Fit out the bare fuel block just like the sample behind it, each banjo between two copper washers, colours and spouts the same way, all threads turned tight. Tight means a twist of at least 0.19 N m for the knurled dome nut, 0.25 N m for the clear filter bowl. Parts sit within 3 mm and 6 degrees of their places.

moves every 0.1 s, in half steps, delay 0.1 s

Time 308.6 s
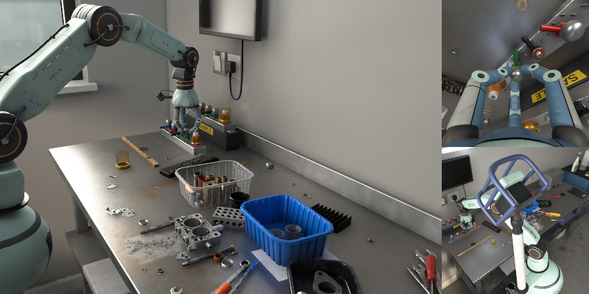C520 R470610592500600500574500567017t500486646i516509646m484508646e420517527

R501500506502620502500
R502500504500620500500
R504500504500620500500m515495493
R504500504502618500500
R504500504502618500500
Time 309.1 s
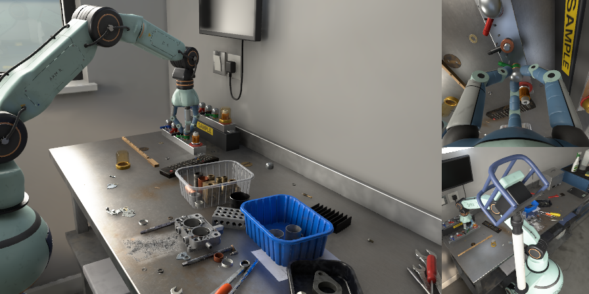C520 R470610593500600500593500463017t500486646i515509646m484508646e420518528

R506500503500618500500
R506500503500616500500
R506500501500620500500
R506500501502618500500
R504500500502610500500
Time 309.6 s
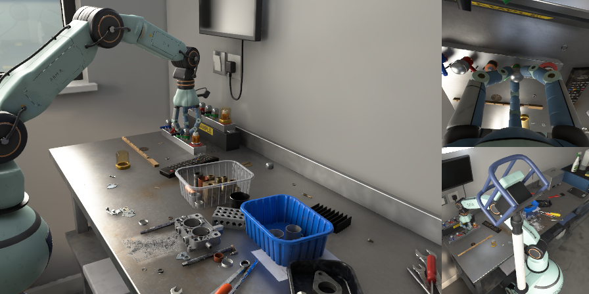C520 R471610593500600500508500400017t500486646i515510646m483508646e421518528

R504500498500570500500i486493493m516495493
R502500500
hold
hold
R500500496t500506498i489494495m512496495
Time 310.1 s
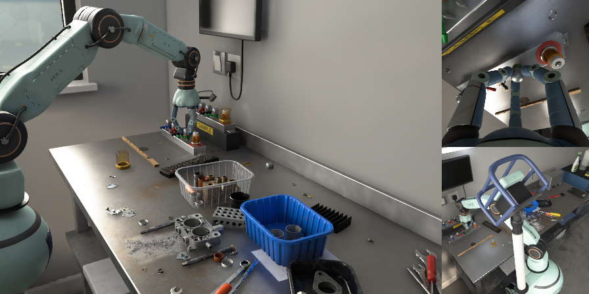C520 R471610593500600500456500410017t500487646i515510646m484509646e421518528

R499500494500490500500t500502499i496498498m504499498
R498500496500448500500t500499500i501501500m499501500
R498500496498406498500t500498499i503502500m497502500
R498502498498384498500t500497499i504503500m497503500
R498500500500380500500t500498499i503502500
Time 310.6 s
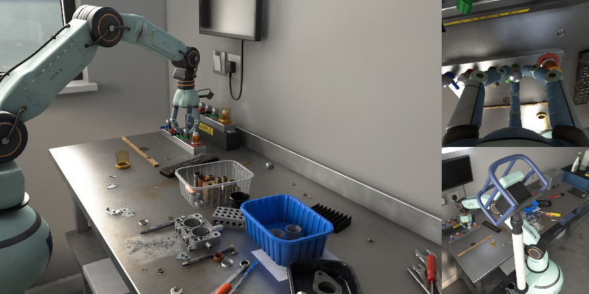C520 R471610592500600500503500400023t500483647i517511646m481510646e420517528

R500500500500384500500i501500500m499501500
R502500500500382498500m501500500
R500500500498384498500i499499500
R500500500498382500500m501499500
R500500500500382500500
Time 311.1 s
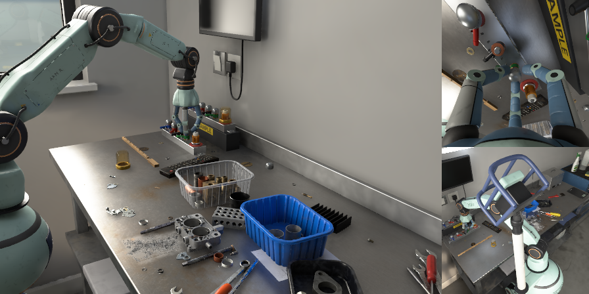C520 R471610593500600500591500459026t500481646i518512646m481511646e420517528

R500500498500382500500
R500500498500382500500
R500500500498384498500
R500500500498384498500
R500498502500382500500t500501499
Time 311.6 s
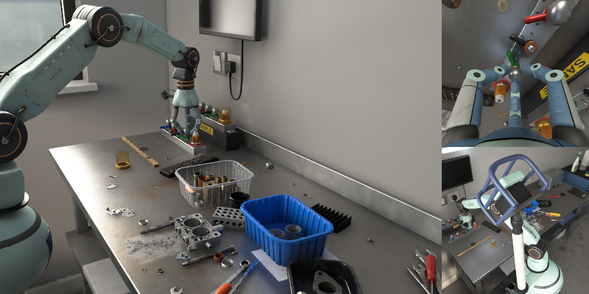C520 R471610592500600500577500563026t500481646i518511646m481511646e420517528

R502500500500382500500
R502500500498384498500t500502499
R500500500498382498500
R498500502500382500500
R500500500500382500500
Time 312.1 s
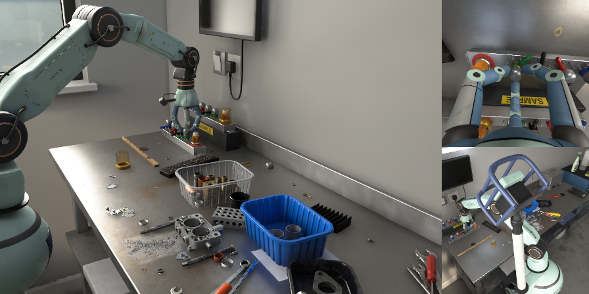C520 R471610592500600500476500597025t500481646i518511646m481511646e420517528

R500500500498384498500t500501500
R500500500498382498500
R500500500500384500500
R500500500500384500500
R500500500500382498500
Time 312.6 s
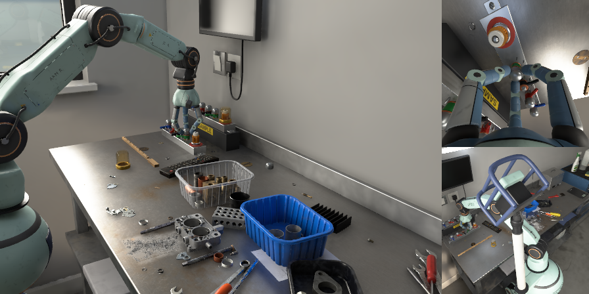C520 R471610592500600500403500522025t500482646i518511646m481511646e420517528

R500500500498382498500t500499500
R500500500498392498500t500503501i497497501m504498501
R500500502500432500500
R500500500500486500500i497497500m504498500
R500500500500548500500t500499500i499499500m506497500
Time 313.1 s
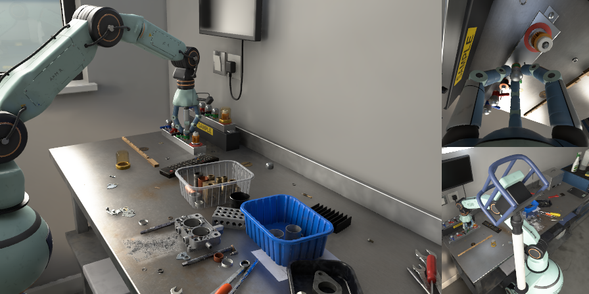C520 R471610593500600500419500442021t500483647i517510647m483510647e420518528

R500500500500596502500t500504498i495497497m506497497
R500500500502614502500t500508496i490496495m509494495
R500500500502618500500t500511495i486494493m511492493
R500500500500616500500t500511495i485493493m511491493
R500498500500616502500t500511495i485493493m512491493
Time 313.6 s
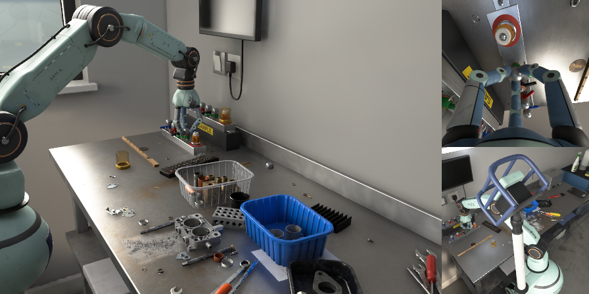C520 R471610592500600500404500530018t500484646i516508646m486509647e420517528

R500498500500618502500
R500498502500620500500m511491493
R500498502500620500500
R500498502502616500500
R500498502502616500500
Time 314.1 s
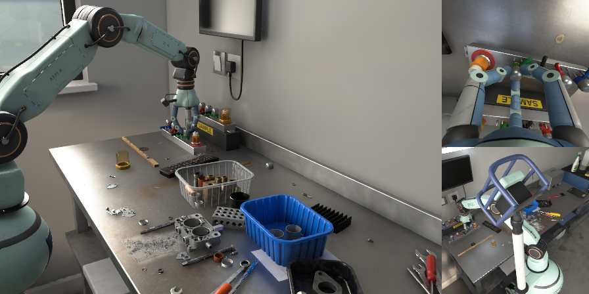C520 R471610592500600499486501599017t500484647i516508646m486508646e420518528

R500498502502616500500
R502498502502618502500
R502498502502618502500
R502498502500620500500
R502498502500618500500
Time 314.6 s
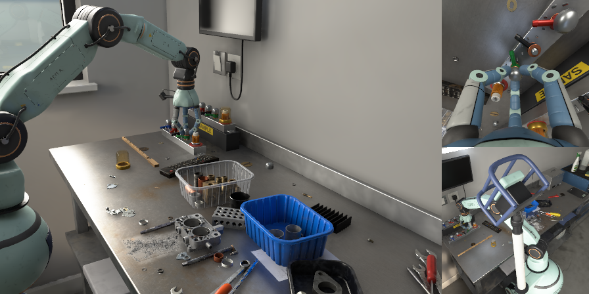C520 R471610592500600500583500556017t500483647i515508646m485508646e420518528

R502498500502616500500
R502498500502618500500
R502498500502616500500
R502498500500618500500
R502498500500620500500
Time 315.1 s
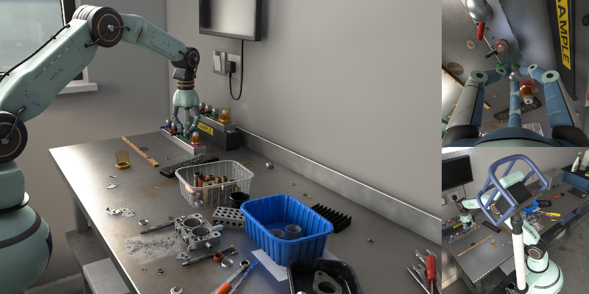C520 R471610592500600500587500450017t500483647i514508646m485508647e420518528

R502498500500616500500
R500498500502620500500t500512494i488494494m512491493
R500498500502616500500
R500498500500618500500
R500498500500610500500
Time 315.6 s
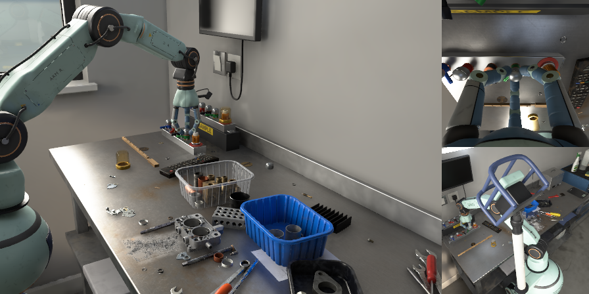C520 R471610592500600500494500400017t500484646i514509646m484508647e420517528

R500498500500570500500i488492493
R500498500500522500500
Rt500510496i491493495m511492494
Rt500508496i493494495m509494495
hold
Rt500509496
Ri492494496
hold
R500496500
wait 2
Rt500506497i494495497m506495497
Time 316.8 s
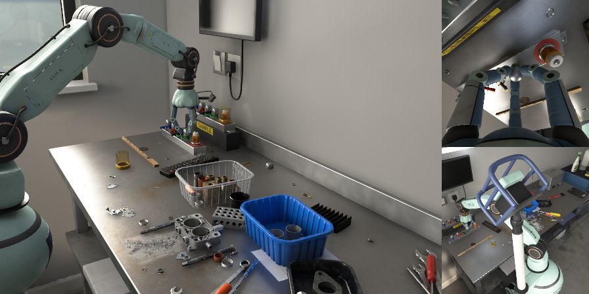C520 R471610593500600500453500411018t500484646i515509646m484508647e420518528

R500498500500490500500t500502499i498498499m502498499
R500498498500450500500t500499500i501501500m499501500
R500498500500406500500t500497500i503501500m497502500
R500498500500386500500t500496500i504502500m497503500
R500500500500384500500
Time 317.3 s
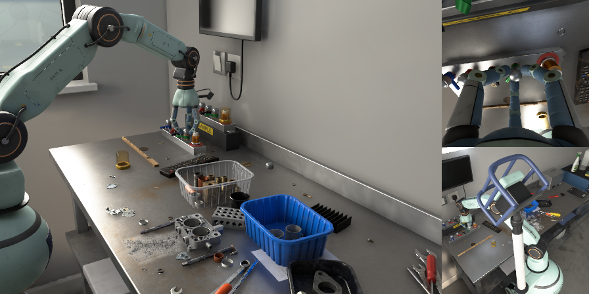C520 R471609593500600500501500400023t500481647i517510647m482509647e420517528

R500500498500384500500t500497500
R500500498500382498500
R500500500500380498500
R500500500498384498500
R500500500498382500500
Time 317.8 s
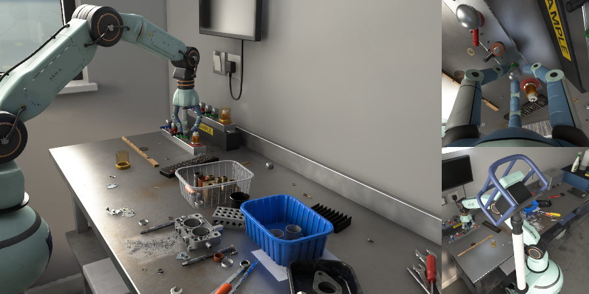C520 R471609592500600500590500457029t500478647i519511647m480511647e420517527

R500500500498384500500
R500500500500384500500
R500500500500380500500
R500500500500382500500
R500500500500384498500
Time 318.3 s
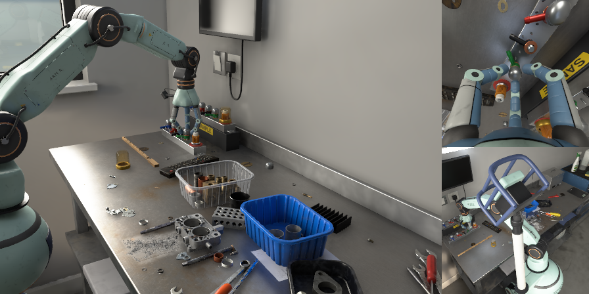C520 R471609592500600500578500563029t500478647i519511647m480511647e420517528

R500500500498382498500
R500500500498380498500
R500500502500384500500
R500500500500382500500
R500500500498382498500
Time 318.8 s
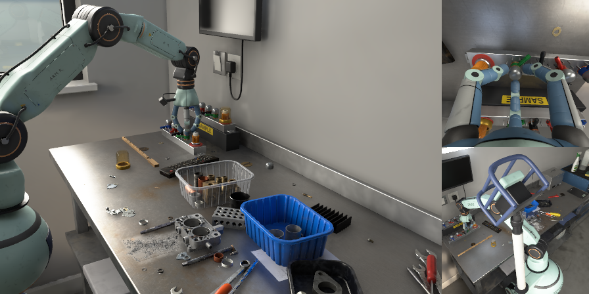C520 R471609593500600500478500597029t500478647i519511647m480511647e420517528

R500500500498382498500
R500500500500382500500
R500500500500382500500
R500500500498384498500
R500500500498380498500
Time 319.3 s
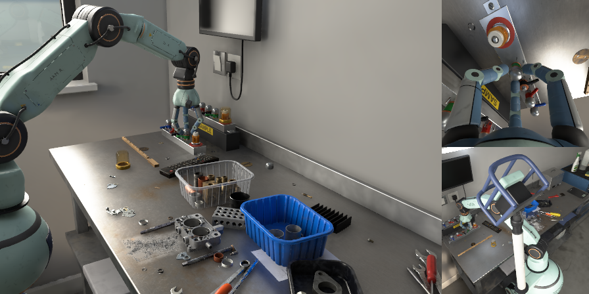C520 R471609592500600500402500522029t500478647i519511647m480511647e420517528

R500500500500384500500
R500500500500392500500t500505500i495497500m505497500
R500500500500432500500
R500500500500486500500t500505500m505497500
R500500500500548500500t500505500i495497500m506497500
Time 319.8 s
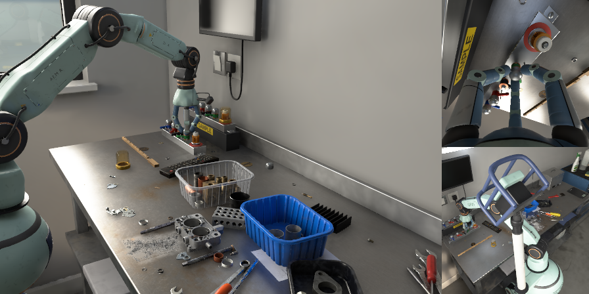C520 R471609592500600500419500442021t500482647i516510647m483509647e420518528

R500500500500594500500t500502499i497498498m504498498
R500502500500616500500t500505497i491496495m509494495
R500502500500620500500t500509495i486493492m513491492
R500500500502618500500t500511495i484493492m514490492
R500500500502620500500m514491492
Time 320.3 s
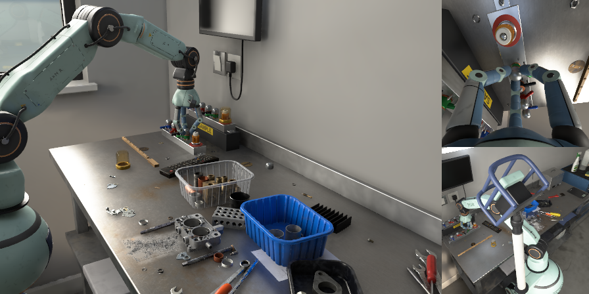C520 R471610592500600500404500529018t500483646i516508646m485509647e420518528

R500498500500618502500
R500498500500616502500
R500498500502618500500
R500498502502618500500
R500498502500620502500
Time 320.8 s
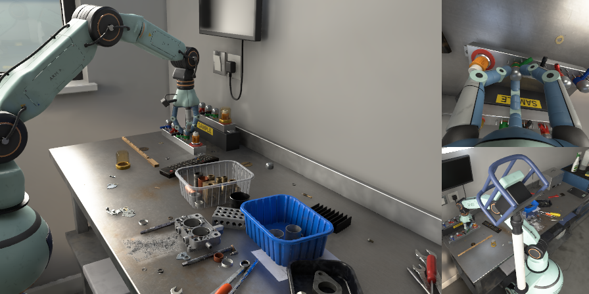C520 R471610592500600500486500599018t500484646i515508646m485508647e420517528

R500498500500616502500
R502500500502620500500
R502498500502618500500
R500498500502618500500
R502500502500618502500
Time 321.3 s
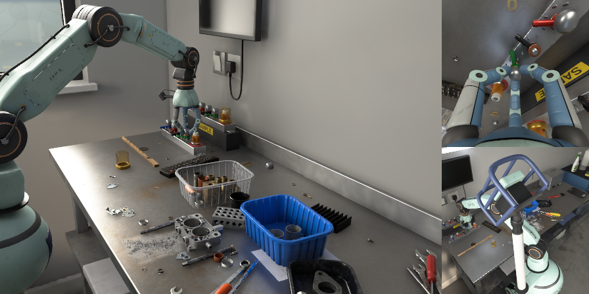C520 R471610592500600500582500557018t500483646i515508646m485508647e420517528

R502498500500620502500
R502498500502618500500i486495493
R500500500502616500500
R500498500500618500500
R502498500500616500500
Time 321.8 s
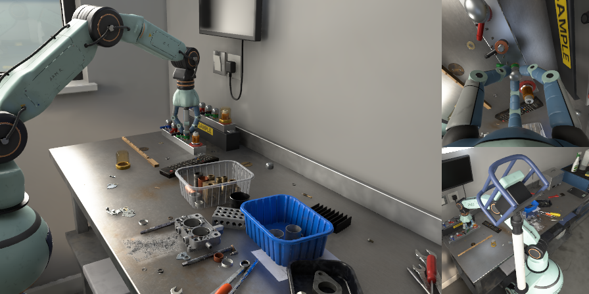C520 R471610592500600500586500450017t500483646i515508646m485508647e420517528

R500498500502616500500
R500498500502618500500
R502500500500620502500
R500498500500620502500
R500498500500608500500
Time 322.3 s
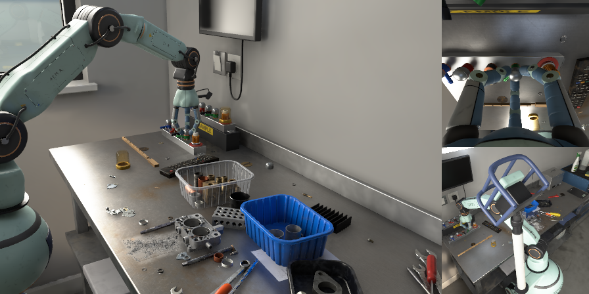C520 R471610592499600500493500400017t500484646i514509646m485508647e421518528

R500498500500570500500
hold
hold
hold
Rt500505498i493497497m507495497
R500498500500490500500t500499500i499500500m501500500
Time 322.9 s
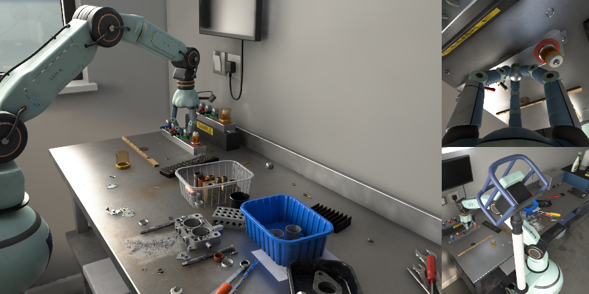C520 R471610592500600500453500412018t500484646i514509646m485508647e420518528

R500498500500448498500t500498500i502501500m498501500
R500500500500406498500t500496500i504502500m497502500
R500500500498388500500t500496499m497503499
R500500500498382500500t500497500
R500502500500382500500
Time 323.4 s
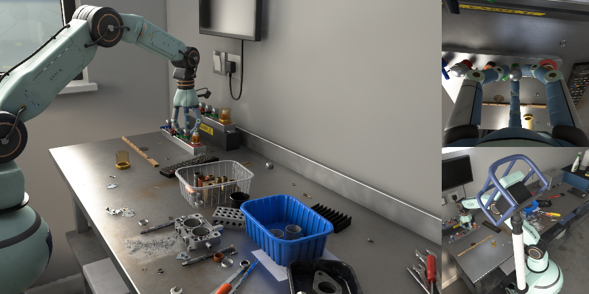C520 R471610592500600500523500403026t500479646i518511647m481510647e420518528

R500500498500382500500
R500500498500384498500t500499500
R500500500500384498500
R500500500498382500500m501500500
R500500500498380500500i501500500
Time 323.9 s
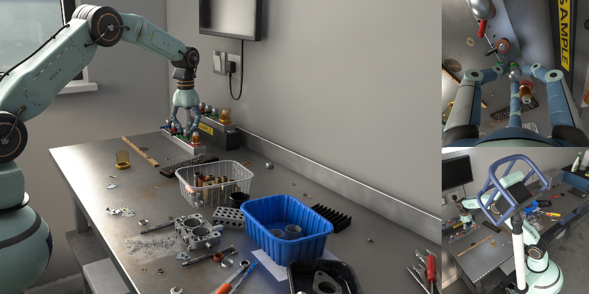C520 R471610592500600500597500477029t500478646i519511647m480511647e420517527

R500500500500382500500
R500500500500384500500
R500500500500380500500
R500500500498380498500
R500500500498382498500
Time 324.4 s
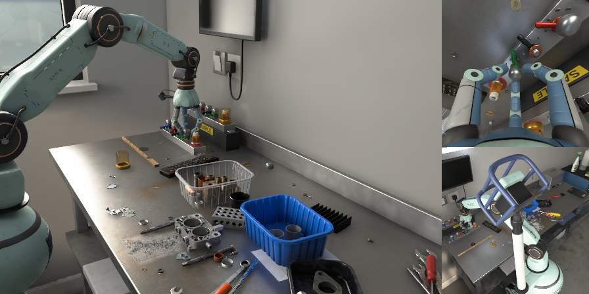C520 R471610592500600500562500578029t500477646i520511647m481511647e420517528

R500500500500382500500
R500500500500384500500
R500500500500384498500
R500500502498382498500
R500500500498382498500
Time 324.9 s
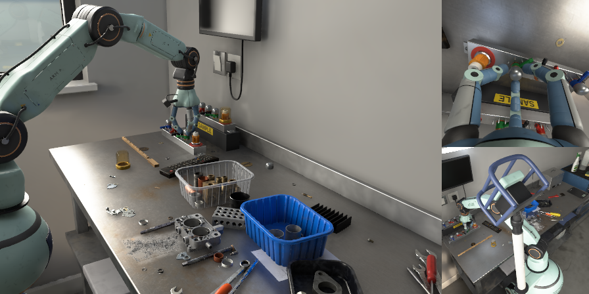C520 R471610592500600500457500590029t500477646i520511647m481511647e420517527

R500500500500384500500
R500500500500382500500
R500500500498380498500
R500500500498380498500
R498500500500384500500
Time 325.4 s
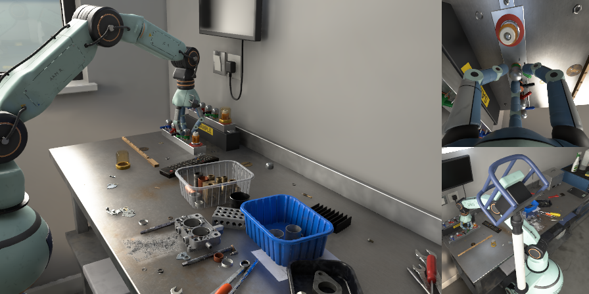C520 R471610592500600500400500499029t500477646i520511647m481511647e420517528

R500500500500392500500t500505500i495497500m504497500
R500500500500432498500
R500500500500486500500i495497500m504497500
R500500500500548500500t500505500i495497500m505497500
R500500500500596500500t500502499i496498498m503499498
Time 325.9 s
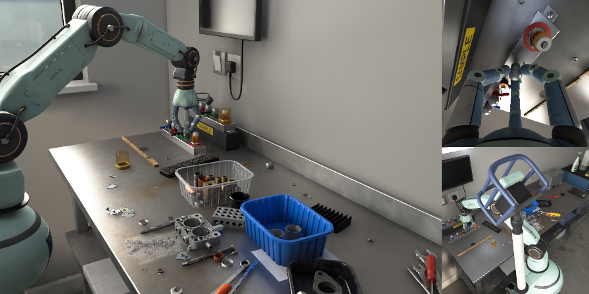C520 R471610592500600500415500447021t500482647i516509647m484509647e420517528

R500500500500614500500t500505497i491496495m508495495
R500502500502618502500t500509495i486493492m513491492
R500500500502620502500t500510495i485493492m514491492
R500498500500618500500m513491493
R500498500500616500500
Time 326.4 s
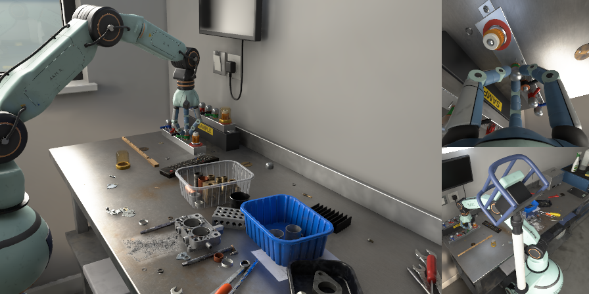C520 R471610592500600500413500550018t500483646i515508647m485509646e420517528

R500498500502620502500
R502498500502618502500i485494493m512491493
R502498500500618500500
R500498500500618500500
R500498500500618502500
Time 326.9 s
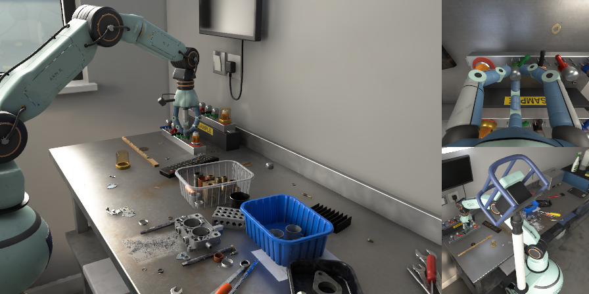C520 R471610592500600500508500600018t500483646i515508647m485509646e420517528

R502498500502616502500
R502498500502620500500
R500498500500616500500
R500498500500618502500
R500498500502618502500
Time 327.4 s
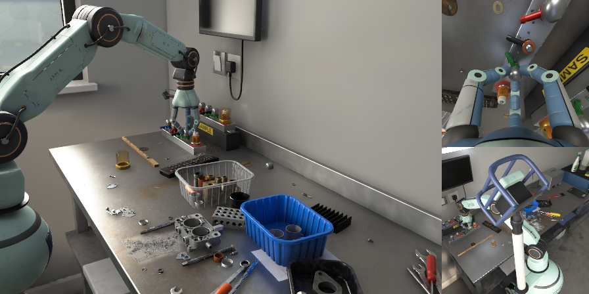C520 R471610592500600500593500537018t500483646i514508647m485508646e420518528

R500498498500620500500
R500498498500620500500
R500498500500618500500
R500498500502618500500
R500498500502618500500
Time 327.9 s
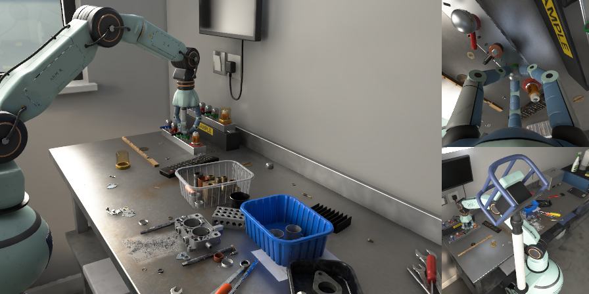C520 R471610592500600500574500432018t500483646i514508647m485508646e420518528

R500498500500618502500
R500498500500620502500
R500498500500618500500
R500498500500610500500
R500498500500570500500
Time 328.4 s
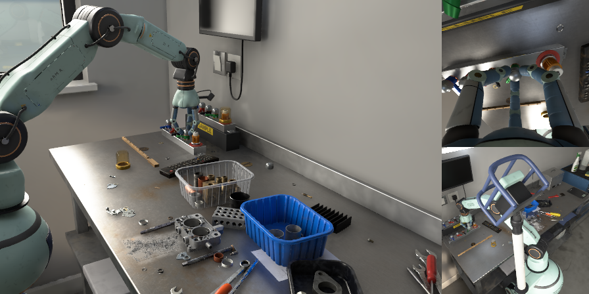C520 R471610592500600500471500404018t500483646i514508647m484508646e420518528

R500498500500522500500
hold
hold
Rt500507497i490495494m510494495
R500498500500490500500t500502499i496498498m503498498
R500498500500448500500t500499500i501501500m499501500
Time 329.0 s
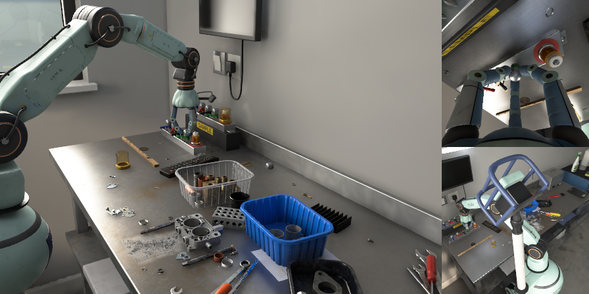C520 R471610592500600500453500412018t500483646i514508647m484508646e420518528

R500498500500406498500t500497500i503501500m498502500
R500498500500386498500t500497500i503501500m498502500
R498500500500382500500
R500502500500380500500i503502500
R500502500500382500500t500499500m499501500
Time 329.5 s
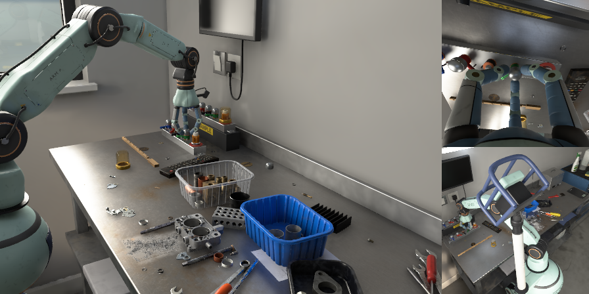C520 R471610592500600500533500406025t500479646i517510647m482510646e420517528

R500500500498382500500i502501500
R500500500498382498500
R500500500500380498500
R500500500500384500500t500499501
R500500500500382500500
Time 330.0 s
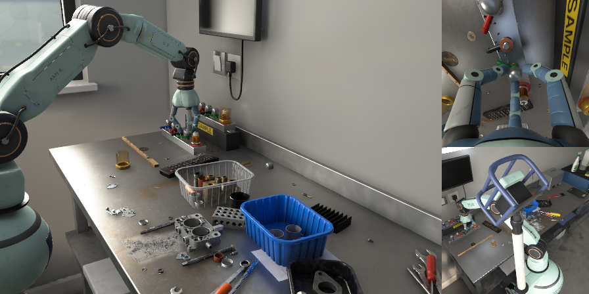C520 R471610592500600500599500489028t500478646i519511647m481511646e420517528

R500500500500384500500
R500500500498384498500
R500500500498380498500
R500500500498382500500
R500500500500382500500
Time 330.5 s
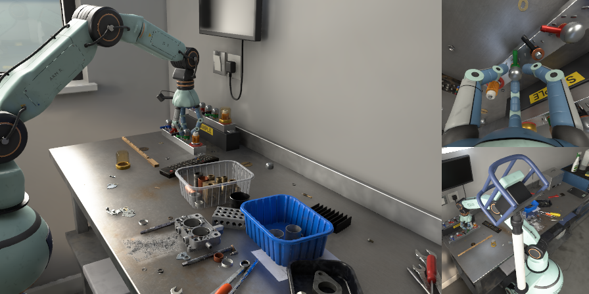C520 R471610592500600500554500584029t500477647i519511647m481511646e420517528

R500500500500380500500
R500500500500382498500
R500500500498382498500
R500500500498380498500
R500500500500382500500
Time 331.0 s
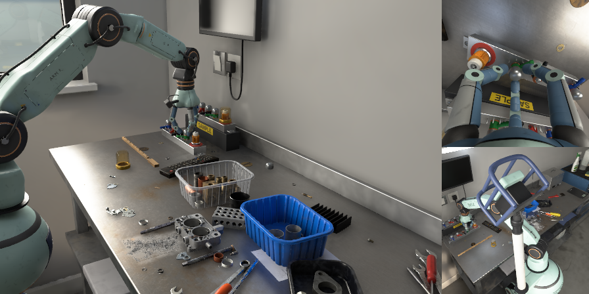C520 R471610592500600500447500585029t500477647i519511647m481511646e420517528

R500500500500382500500
R500500500498384498500
R500500500498382498500
R500500500500382500500
R500500500500392500500t500506500i495497500m504498500
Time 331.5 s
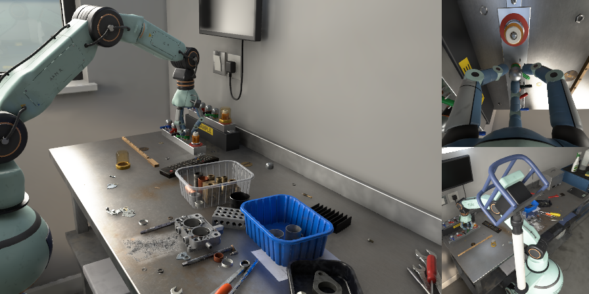C520 R471610592500600500401500488029t500477647i519511647m481511646e420517528

R500500500500434498500
R500500500500486500500t500506500m504498500
R500500500500546500500t500506500i495497500m504498500
R500500500500592500500t500504498i495497498m504498498
R500500500502612500500t500508496i490495495m509494495
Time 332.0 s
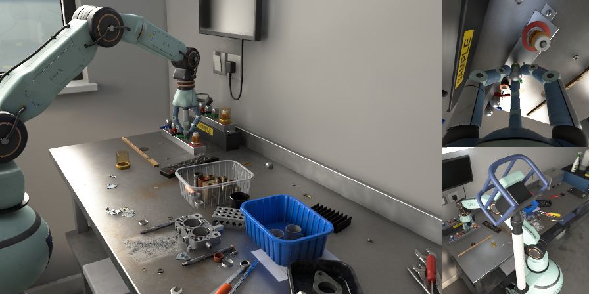C520 R471610592500600500412500453021t500483648i516509647m483510647e420518528

R500500500502616502500t500511493i485493491m514491492
R500500500500616502500i485493491
R500500502500614502500
R500498502500614500500t500510495
R500498500500616500500i485494492m512492493
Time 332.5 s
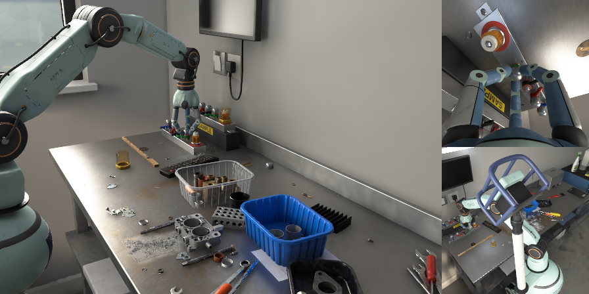C520 R471610592500600500417500556018t500484646i515508647m485509646e421518528

R500498500502612500500
R500498502502612500500
R500498502500616502500
R500498502500612502500
R500498500502614500500
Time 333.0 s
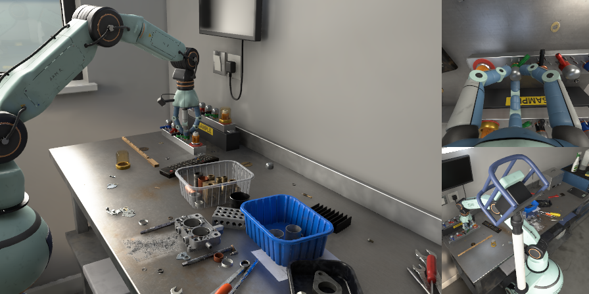C520 R471610592500600500511500599018t500483646i515508646m485508646e420518528

R500498500502616500500
R502498500502612502500
R502498500500614502500i484496492
R502498500500616500500
R500498500500612500500i483497493m510490494
